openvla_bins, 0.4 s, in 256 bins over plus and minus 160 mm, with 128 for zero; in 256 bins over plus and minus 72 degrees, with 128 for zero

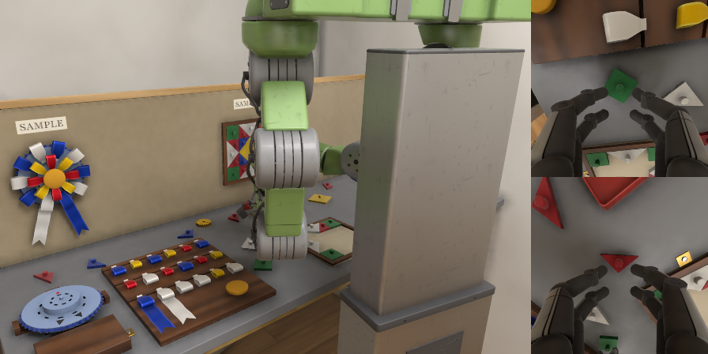R 8 129 1357, -1 95 31, 99 -3 10, 32, tips 18 -24 147, 18 24 147, -18 24 147, -18 -24 147. L 8 196 1156, 0 95 31, -48 -28 83, 32, tips 19 24 147, 18 -24 146, -18 -24 146, -18 24 147. Base. Camera 1452, 0 -95 -31

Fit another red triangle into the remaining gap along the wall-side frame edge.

128 134 130 128 128 128 56 128 130 128 128 126 128 128 125 128 128 130 128 128 128 128 128 128 128 65 128 128 128 128 128 128 128 128 128 128 128 128 128 128 128
